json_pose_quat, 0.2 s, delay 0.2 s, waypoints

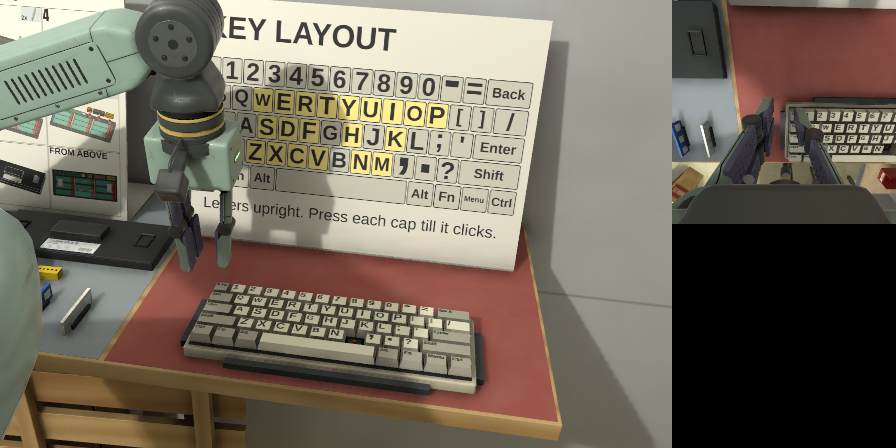R 549 -217 69, 9 -3 -100, -20 -98 1, 24. Camera -89 -306 474, 86 -7 -50, -6 -100 4
{"arm": {"position": [0.549, -0.217, 0.069], "rotation": [0.008, 0.994, -0.099, 0.047], "gripper": 0.024}}

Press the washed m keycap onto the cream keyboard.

{"arm": {"position": [0.635, -0.155, 0.070], "rotation": [0.013, 0.990, -0.104, 0.099]}}
